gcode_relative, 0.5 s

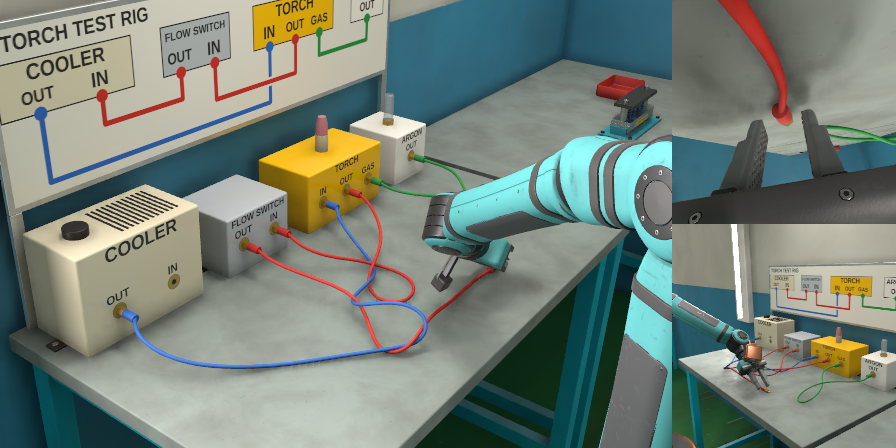R 265 -546 25, -27 -71 -64, 93 -36 0, 32. Camera 220 771 750, 22 -86 -45, -97 -26 2

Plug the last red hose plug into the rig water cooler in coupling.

G91 G1 X-0.8 Y-0.7 Z-0.7 A0.0 B0.0 C0.0 S0.0
